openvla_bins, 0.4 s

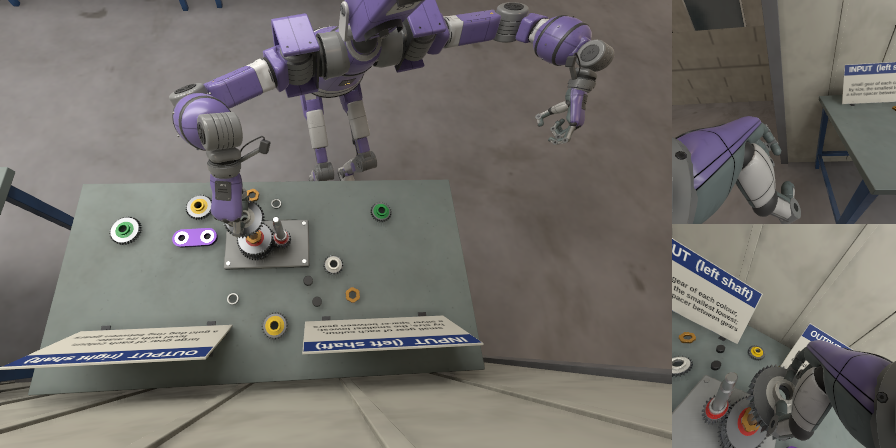R -222 -13 758, -2 35 94, -8 93 -35, 17, tips 18 24 107, 19 67 108, 6 45 63, -10 43 56. L 623 -271 956, -51 45 73, -34 -89 31, 27, tips 17 -18 107, 17 -76 107, 7 -44 74, -10 -41 66. Base. Camera 944, 6 -35 -93

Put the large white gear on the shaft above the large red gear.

127 137 154 128 128 128 3 128 128 128 128 128 128 128 128 128 128 128 128 128 128 128 128 128 128 71 128 128 128 128 128 128 128 128 128 128 128 128 128 128 128
